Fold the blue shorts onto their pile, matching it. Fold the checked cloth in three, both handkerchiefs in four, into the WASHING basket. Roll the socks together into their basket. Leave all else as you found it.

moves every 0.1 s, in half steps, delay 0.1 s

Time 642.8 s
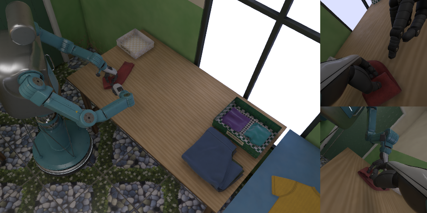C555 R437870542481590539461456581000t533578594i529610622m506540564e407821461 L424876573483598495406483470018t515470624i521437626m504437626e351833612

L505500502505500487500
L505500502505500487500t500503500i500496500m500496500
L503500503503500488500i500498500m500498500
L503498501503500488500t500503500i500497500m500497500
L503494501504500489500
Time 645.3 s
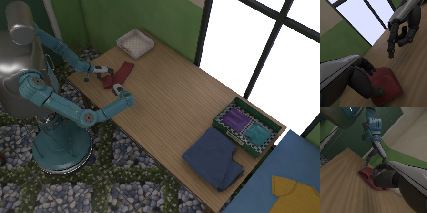C555 R437870542481590539461456581000t533578594i529610622m506540564e407821461 L419868572524597509410526466052t515487624i521420625m504420625e339838615

L479516498506516484500t500501500
L486518498505512487500
L493518499504510489500t500499500i500501500m500501500
L497520499501506493500
L498522501500502496500e495500504
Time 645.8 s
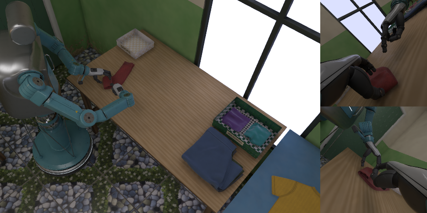C555 R437870542481590539461456581000t533578594i529610622m506540564e407821461 L415873571537592509410538478053t515487624i521419625m504420625e331839620

L500520500500500496500t500495500i500503500m500501500
L503518501t500498500i500502500
L500518500t500496500i500503500m500502500
L500512500501500497500t500501500i499500500m500501500
L500506500
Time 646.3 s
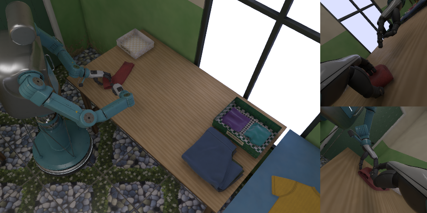C555 R437870542481590539461456581000t533578594i529610622m506540564e407821460 L416877571540591510411541479048t515484624i521422625m504421625e330840620

Li500499500
hold
Lt500502500
L500502500t500500501i500502500m500501500
R502498499502502499500 L502504499t500497500
R506498499502504499500 L503504501t501492499i500505499m500503499
R511500499500506500500 L505506502t501485498i500509499m500506499
R511500499 L506504504501500497500t502481496i500513498m500508498
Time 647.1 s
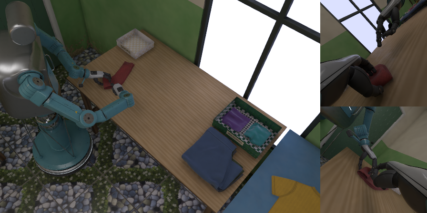C555 R438869542482590540463456582000t533578594i529610622m506540564e407821460 L416878571540591510411541479037t515477624i521426624m504424625e330840620

R509498500500506500500 L505502502t501483496i500512498m500508499
R510498502500506500500 L504502500t501488497i500509499m500507499
R512498501500506500500 L504500500t500497500i500503500
R512498501500504500500 L504500500499500498500t500502502m500503501
R513498500500506500500 L503500501500500500500t499504502i500500501
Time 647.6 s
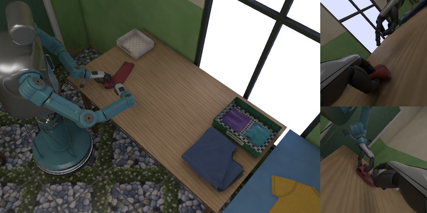C555 R441869542484590541467456583000t533578594i529610622m506540564e407821460 L417878571541591510412542479012t516462621i521437623m504433623e330840620

R514498502500508500500 L503500501t499504502i500499501
R514498502500508500500 L505498502500500504500m500501500
R515498504500508500500 L505498502499500507500i500501500m500502500
R516496506499510498500 L504496500497500508500i500501500
R518496505499510498500e504492498 L504496500497500508500t500498500
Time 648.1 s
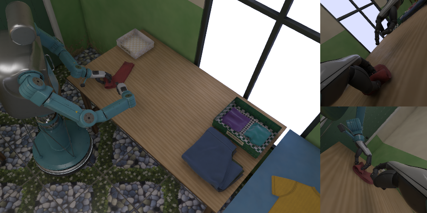C555 R445868543486590542473456586000t533578594i529610622m506540564e407821461 L418878572538592510410539479016t515467623i521437624m504435625e331840620

R517498503500510500500e504492500 L504496500499500507500t501492498i500505499m500503499
R518498505500510500500e503496501 L505496502498500505500t501486495i499509497m500505498
R513498505500510500500 L504496500498500501500t501485494i499510497m501506498
R513498505500508500500 L503494501500500496500t501487495i499509497
R514498502500508500500 L503494501502500495500m500505499
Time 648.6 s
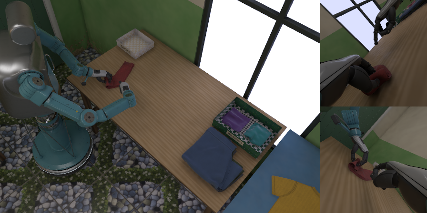C555 R449868544491590542480456588000t533578594i529610622m506540564e408820460 L419877572535594508409535478007t516461622i520440624m504439624e333839620

R515496504502510499500 L503494501503500492500
R512498503500510500500 L503494501503500492500
R512498503500510500500 L500496500501500493500t501487495i500509497
R512498503500508500500 L500496500m501505498
R511498504500508500500
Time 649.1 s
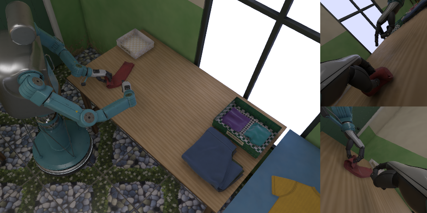C555 R453867545494590543488456589000t533578594i529610622m506540564e408820460 L420876572540591510412541479006t516461622i520441624m504440624e332839620

R511498504500508500500 L500498500i500510497
R508498503500506500500 L500498500
R505498502500506500500
Lt501486495
R500500500500502500500
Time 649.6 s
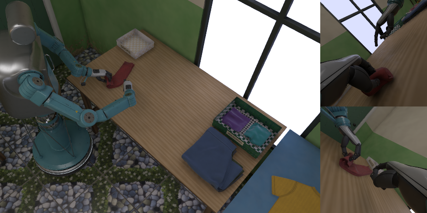C555 R455866546497590544494456590000t533578594i529610622m506540564e408820460 L420875572540591509412541479006t516461622i521441624m505440624e332839620

hold
Li500510497m500506499
hold
Lm500506498
L503494501500498504500t501485494i499511496
L505488502498496510500t501484494m500506497
L508482503495492513500
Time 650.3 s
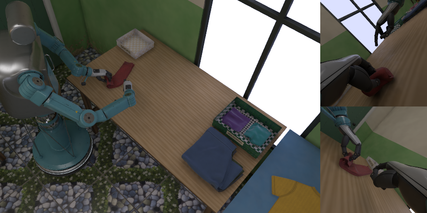C555 R455866546497590544494456590000t533578594i529610622m506540564e408820460 L420874572537592509411538477006t516461623i521441625m504441624e333839619

L510480502495490518500e530492493
L513480505494490520500
L516480506493488523500
L517482508491486524500
L517482508491484524500
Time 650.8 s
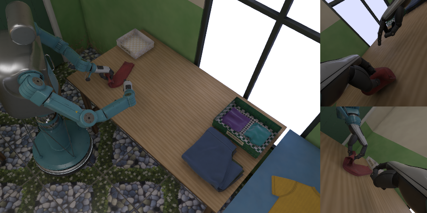C555 R455866546497590544494456590000t533578594i529610622m506540564e408820460 L423870573521598507408522467006t516462623i521441625m504441624e340837617

L518486511491484524500
L521488512490484522500
L521490512489484523500
L519492513489486523500
L519496513489484523500
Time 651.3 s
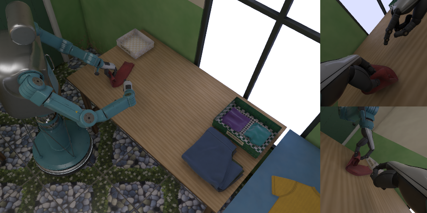C555 R455866546497590544494456590000t533578594i529610622m506540564e408820460 L427866576496600497412496452005t516462623i521442624m504441624e351833611

L517500514488482521500
L517502514487484519500
L518506516487484519500
L518506516486484517500
L515506513488484517500
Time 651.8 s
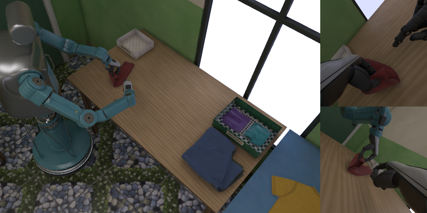C555 R455866546497590544494456590000t533578594i529610622m506540564e408820460 L431867580479596483424473441005t516462623i521442624m504441624e358829606

L512506512491488513500
L509506509493492510500
L504504505495496504500
hold
hold
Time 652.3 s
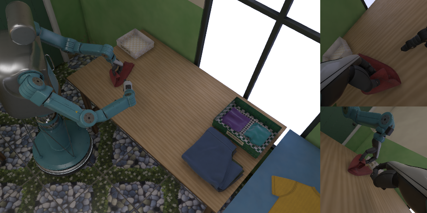C555 R455866546497590544494456590000t533578594i529610622m506540564e408820460 L433868581473593476430464438005t515462623i521442624m504441624e361827605

hold
L504504505499498503500
L506508508496494506500
L509510509493492508500
L509514511489490509500
L509516511491492509500
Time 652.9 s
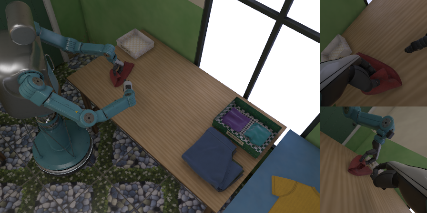C555 R455866546497590544494456590000t533578594i529610622m506540564e408820460 L434870583470591471434459437005t515462623i521442624m504441624e363825604

L508518507493494508500
L504520505493494508500
L502518504494496505500
L502512504495496504500
L502510504
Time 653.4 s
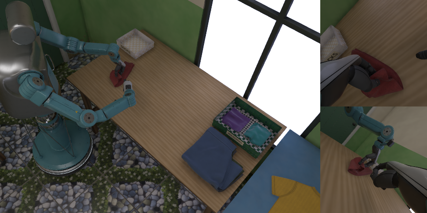C555 R455866546497590544494456590000t533578594i529610622m506540564e408820460 L435875584466587463441450437005t515462623i521442624m504441624e366823602

hold
hold
hold
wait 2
L500500500498500501500
hold
